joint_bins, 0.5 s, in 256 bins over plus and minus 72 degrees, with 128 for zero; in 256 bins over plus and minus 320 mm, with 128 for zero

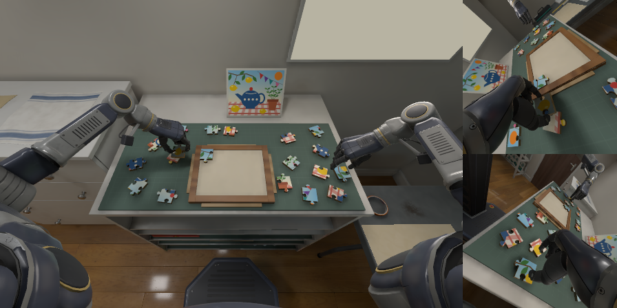R joints 68 70 -82 60 107 -96 -102, 446 -386 60, 0 3 -100, -7 100 3, 33, tips 15 14 125, 15 79 125, 6 44 74, -10 40 66, -21 39 59. L joints 51 73 -89 74 108 -69 -68, 513 191 70, 1 -3 -100, -11 99 -3, 27, tips 15 -17 125, 15 -75 125, 6 -44 68, -10 -41 61, -21 -40 56. Torso joints 614. Base. Head 0 54. Camera 107 -1 606, 59 0 -81, 0 -100 0

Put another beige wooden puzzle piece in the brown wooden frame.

128 127 128 121 127 126 121 87 128 128 128 128 128 128 128 128 128 128 128 128 128 128 128 92 133 130 99 137 86 67 33 128 128 128 128 128 128 128 128 128 128 128 128 128 128 128 128 128 128 128 128 128
